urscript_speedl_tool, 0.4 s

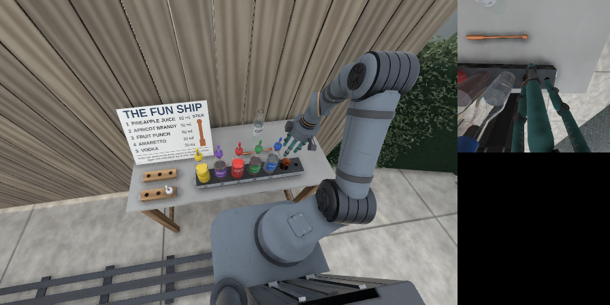R 289 703 471, -7 100 5, 60 0 80, 52. Camera 840, 0 84 54, 100 0 0

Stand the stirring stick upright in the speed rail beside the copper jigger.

speedl(in_tool([0.175, 0.051, 0.091, -0.07, -0.03, -0.96]), a=5)
rq_move(152)
